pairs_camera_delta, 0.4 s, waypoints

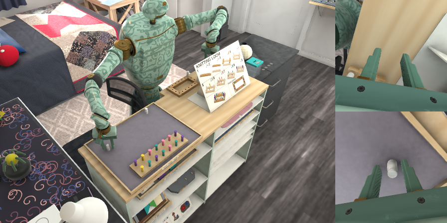R -303 178 1330, 2 74 67, -99 11 -10, 36. L 283 -344 1785, 2 73 68, 83 36 -42, 36. Base. Camera 1050, -2 -74 -67

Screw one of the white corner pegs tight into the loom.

R: position x=+0 y=+3 z=+3 rotation rx=+0.0 ry=+0.1 rz=-0.1 grip=-28 | L: position x=-50 y=+54 z=-59 rotation rx=-0.8 ry=-11.7 rz=-10.5 | base forward=+0 left=+0 turn_left=+0.0
